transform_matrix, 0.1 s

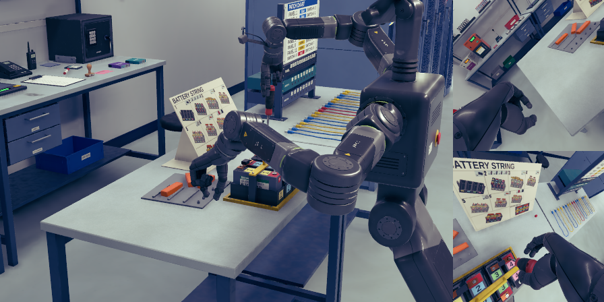R 496 -295 308, -14 28 -95, 43 -85 -31, 38, tips 15 21 124, 24 73 125, 6 74 125, -10 42 57, -22 41 52. L 366 371 202, 0 0 -100, -99 17 0, 6, tips 16 -32 124, 16 -62 126, 6 -43 74, -10 -40 66, -22 -39 59. Base. Camera -306 1658 792, 42 -85 -31, -90 -44 0
right matrix: 0.891 0.431 -0.141 0.496 0.454 -0.846 0.280 -0.295 0.001 -0.314 -0.950 0.308; gripper: 0.038; thumb: 0.015 0.021 0.124; index: 0.024 0.073 0.125; middle: 0.006 0.074 0.125; ring: -0.010 0.042 0.057; little: -0.022 0.041 0.052
left matrix: -0.166 -0.986 -0.002 0.366 -0.986 0.166 -0.003 0.371 0.003 0.002 -1.000 0.202; gripper: 0.006; thumb: 0.016 -0.032 0.124; index: 0.016 -0.062 0.126; middle: 0.006 -0.043 0.074; ring: -0.010 -0.040 0.066; little: -0.022 -0.039 0.059
base: 0.000 0.000 0.000

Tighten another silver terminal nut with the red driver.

right matrix: 0.540 0.801 -0.258 0.497 0.841 -0.513 0.169 -0.293 0.003 -0.309 -0.951 0.308; middle: 0.006 0.073 0.125; ring: -0.010 0.042 0.059; little: -0.021 0.039 0.056
left matrix: -0.166 -0.986 -0.002 0.366 -0.986 0.166 -0.004 0.371 0.004 0.002 -1.000 0.201; thumb: 0.015 -0.032 0.124; little: -0.021 -0.039 0.059
